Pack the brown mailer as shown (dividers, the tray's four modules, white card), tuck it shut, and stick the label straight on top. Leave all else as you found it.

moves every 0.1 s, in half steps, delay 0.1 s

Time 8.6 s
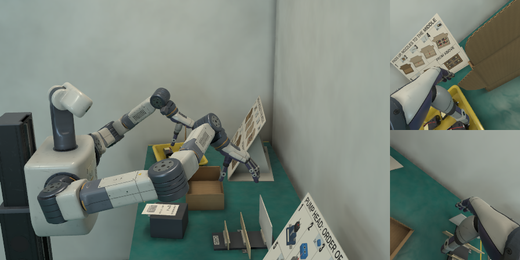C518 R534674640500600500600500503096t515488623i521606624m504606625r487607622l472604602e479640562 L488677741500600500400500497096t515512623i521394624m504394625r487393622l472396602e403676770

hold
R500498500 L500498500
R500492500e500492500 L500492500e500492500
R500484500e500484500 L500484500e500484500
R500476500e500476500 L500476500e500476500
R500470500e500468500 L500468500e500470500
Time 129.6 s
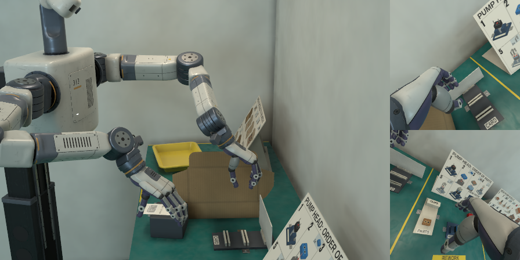C518 R475653535500600500597500475096t515488623i521606624m504606625r487607622l472604602e383589494 L538664602499600496400499509027t515474623i521432625m504430625r487430622l472428609e494588682

L545530501503490497500t500503501i500498500m500500501
L545530501504490498500
L544528500504490498500i500497501e493520463
L538524500501490499500e493514466
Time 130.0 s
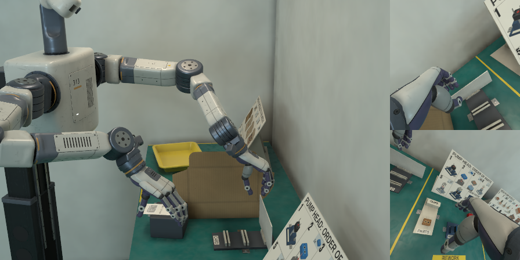C518 R475653535500600500597500475096t515488623i521606624m504606625r487607622l472604602e383589494 L547670603499600499400499502027t515474624i521432625m504431625r487430622l472428609e493593677

L526516502501494499500e495512479
L513508501
hold
L501500501500498500500
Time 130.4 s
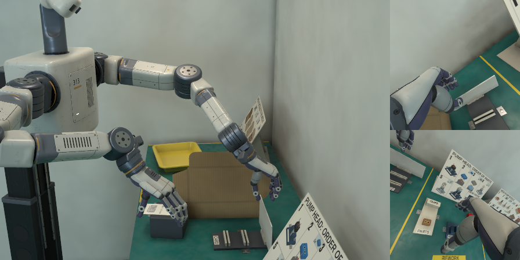C518 R475653535500600500597500475096t515488623i521606624m504606625r487607622l472604602e383589494 L553674603500600500400500497030t515475624i521431626m504431626r487430622l472428609e492595672

L500500500
hold
hold
hold
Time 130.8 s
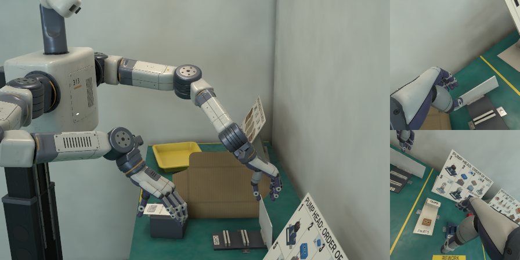C518 R475653535500600500597500475096t515488623i521606624m504606625r487607622l472604602e383589494 L553674603500600500400500496030t515475624i521431626m504431626r487430622l472428609e492596672

L500518500t500495500i500506500m500506500r500505500l500505500
L500538500501502499500
L500544500i500506500m500506500r500505500l500505500
L500538500t500496500i500506499m500506499r500505500l500505500
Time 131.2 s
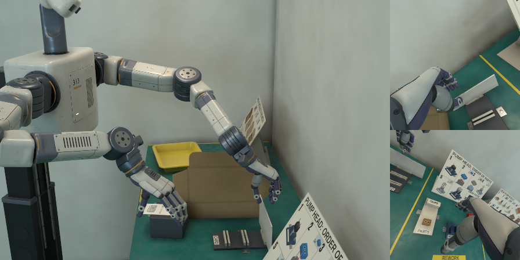C518 R475653535500600500597500475096t515488623i521606624m504606625r487607622l472604602e383589494 L553679603500600501400500497021t515471624i521436626m504436626r487434622l472432609e491600670

L499534499t500497500i500506500m500506500r500505500l500505500
L500530500t500497500i500505500m500506500r500505500l500505500
L501518501t500496500i500504500m500505500r500505500l500505500
L500506500i500506500m500506500r500505500l500505500
